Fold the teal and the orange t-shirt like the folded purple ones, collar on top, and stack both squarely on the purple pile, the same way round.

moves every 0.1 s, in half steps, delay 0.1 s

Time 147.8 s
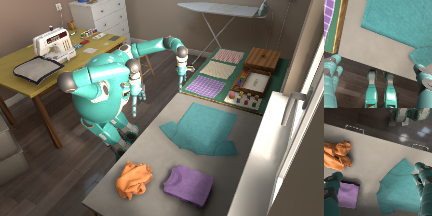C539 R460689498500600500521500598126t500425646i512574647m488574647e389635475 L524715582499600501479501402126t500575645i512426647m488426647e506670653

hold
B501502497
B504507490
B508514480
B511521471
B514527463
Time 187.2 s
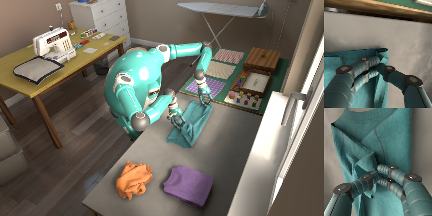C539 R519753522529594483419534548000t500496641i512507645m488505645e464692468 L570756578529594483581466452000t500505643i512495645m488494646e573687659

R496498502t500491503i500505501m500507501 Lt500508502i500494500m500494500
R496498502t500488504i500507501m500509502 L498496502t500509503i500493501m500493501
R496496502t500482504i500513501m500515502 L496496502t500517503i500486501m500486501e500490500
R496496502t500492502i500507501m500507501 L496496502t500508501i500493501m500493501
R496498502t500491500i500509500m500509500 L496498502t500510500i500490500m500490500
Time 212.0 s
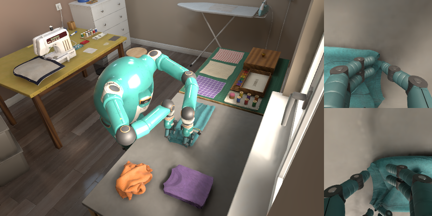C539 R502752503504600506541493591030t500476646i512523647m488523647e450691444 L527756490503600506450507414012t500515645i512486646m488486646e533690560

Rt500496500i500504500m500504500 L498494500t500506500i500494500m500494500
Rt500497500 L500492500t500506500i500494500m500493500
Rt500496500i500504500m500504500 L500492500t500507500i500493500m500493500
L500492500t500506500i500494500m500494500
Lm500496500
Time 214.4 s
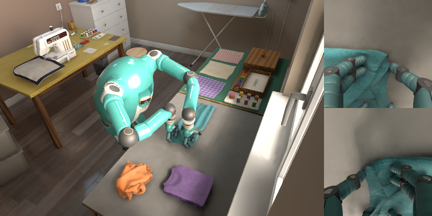C539 R504759504504600506541493591039t500472645i512528646m488527646e452696445 L528761493503600505450506414039t500528645i512472647m488472647e536692563

R500504502t500519494i500485496m500485496 Lt500480494i500516496m500516496
Rt500520493i500483495m500483495 L500504502t500479493i500517495m500517495
R500502500t500516494i500485496m500486496 L500502500502500500500t500484494i500514496m500515496
R502502500502500500500t500510497i500489498m500490498 L500502500t500490497i500510498m500511497
Rt500506499 L500502500t500495500m500508499
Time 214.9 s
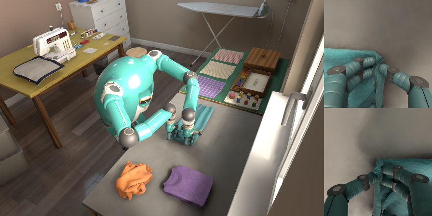C539 R504760505504600507541492591002t500492639i512512643m488510642e452697445 L528761493504600507450508414003t500508640i512489643m488487643e536692563

Rt500507498i500492498m500493499 Lt500494499i500507499m500509498
R500502500500500498500t500507498i500492498 L500504502502500500500t500493498i500507498
Rt500509497i500491497m500492498 Lt500490496i500509497m500511497
Rt500511496i500489497m500490497 L500504500502500498500t500489495i500511496m500512496
R502504500502500500500t500511495i500488496 L502504502t500488495m500513496
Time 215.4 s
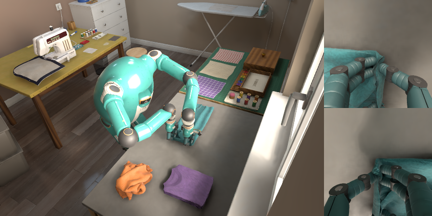C539 R504760505505600507541491591001t500492641i512511644m488509644e452697445 L528761494505600508450510414003t500509641i512490644m488488645e535692562

R502504502t500512494m500489496 Lm500513495
Rt500513494i500487495m500489496 Lt500487494i500512495
R500506502502500498500 L502506500m500513495
Rm500489495 L502506500502500500500
Ri500487495m500488495
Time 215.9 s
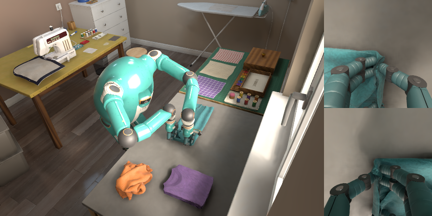C539 R504760505506599509541490591000t500492642i512510645m488508644e451697445 L529761494505599509450510414002t500509642i512490644m488489645e535692562

R502506500t500514493
hold
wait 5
R502502502 L502502502498500500500
R502496504498500502500 L502496504
R502488506 L504488506498500502500
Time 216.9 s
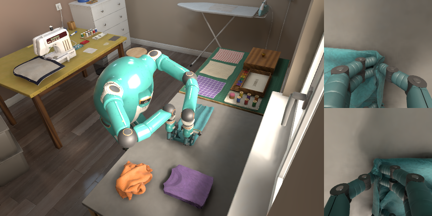C539 R504759505505599509541490591000t500492642i512509645m488508644e452697445 L529761494505599509449510414002t500509642i512490644m488489645e536692563

R504482506498500502500i500487494 L504482506498500502500m500513494
R502478508496500502500 L504478506496500502500t500486494
R502478508 L506478506
R504478508498500502500 L506478506496500502500i500513495m500513495
R502480506498500502500 L504478506t500486493m500514494
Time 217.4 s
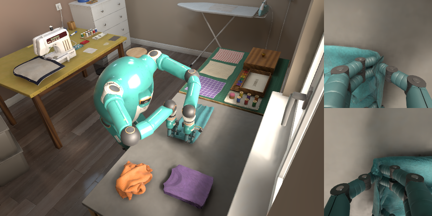C539 R505754507504600506541493591000t500492642i512509645m488508645e455694447 L530756496504600506449507414001t500508642i512489645m488489645e539689566

R502482506 L502482506498500502500
R502488504498500500500 L502488504i500514494
hold
hold
hold
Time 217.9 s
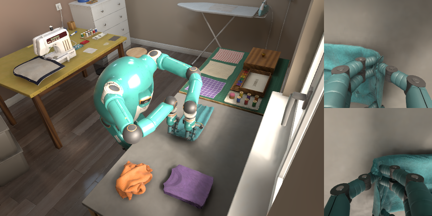C539 R506751508503600505541495591000t500492642i512509645m488508645e457693447 L530752497503600505449506414001t500508642i512490645m488489645e541687567

hold
R500500500e502482500
Re502464500
Re504456502
Re504454502
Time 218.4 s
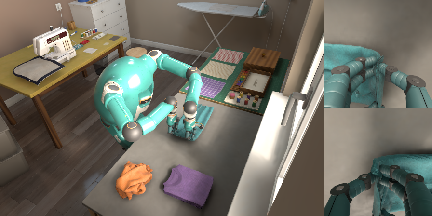C539 R506751508503600505541495591000t500492642i512509645m488508645e458687447 L530752496503600505449506414001t500508642i512490645m488489645e540687567

R498500500500500502500e506456504
R500492502e508462508 L502492504498500500500
R504482508e514442516 L504480510
R506474516498500502500e526400530 L506472514498500502500
R508472516496502502500e525384542 L508472516e512496510
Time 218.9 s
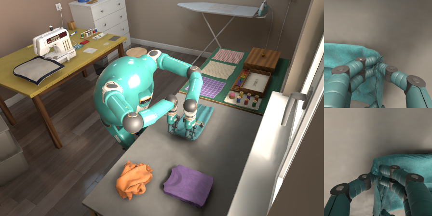C539 R506748510502600504541496591000t500492642i512509645m488508645e461670451 L531749498502600504449504414001t500508642i512490645m488489645e543686570

R510470514e517406540 L508470516498500502500e516486520
R510466514498502500500e513430538 L510468518496500502500
R510464522498502502500e517440542 L512466524496500502500
R516456530496504504500e521438548 L516454530496500502500
R518456534494504504500e523440554 L518454534496500502500
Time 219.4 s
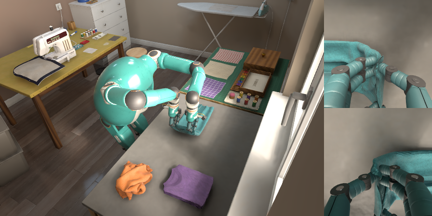C539 R509738516501600501544499590000t500492642i512509645m488508645e466649463 L534739504501600501449501414001t500508642i512490645m488489645e548681577

R518458536494504504500e523450554 L518460536496500504500
R521460538494502504500e525456558 L519460538494500506500
R521464540492502504500e527464560 L521462540492500506500
R523464542492502504500e527470560 L521464542492500504500m500514494
R523466542492504504500e525474558 L521468542494500504500
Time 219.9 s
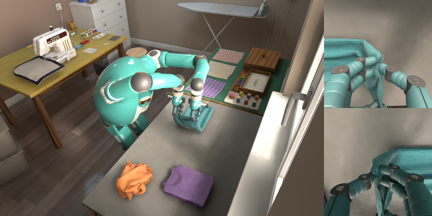C539 R514729525497600495546506589000t500492642i512509645m488508645e471639475 L539730513497600495449494414001t500508642i512490645m488490645e554677588

R520474536494502504500e521482548 L518476534494500504500m500514494
R514486526496502502500t500515493 L514486524496500504500
R506494512 L506492510
R502496502
Rm500487494 L500500500
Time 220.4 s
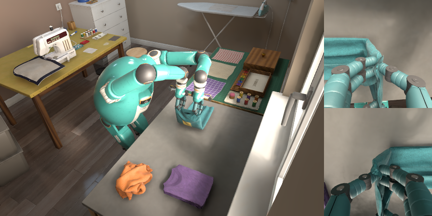C539 R518724532495599491547510587000t500492643i512509645m488508645e476635486 L542725520495599491450489414001t500508642i512490645m488490645e557676598

R500500500i500486494
Rt500515492
hold
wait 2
B500502500
B500507500
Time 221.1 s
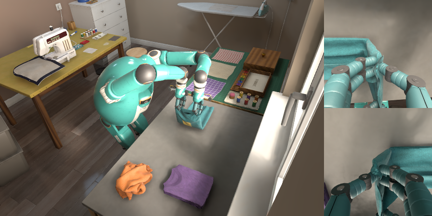C539 R518723532495600491547510587000t500493643i512509645m488508645e476635486 L542725520495599491450490414001t500508642i512490645m488490645e557676599

B500513500
B500515500
B500510500
hold
R498500494500500500500
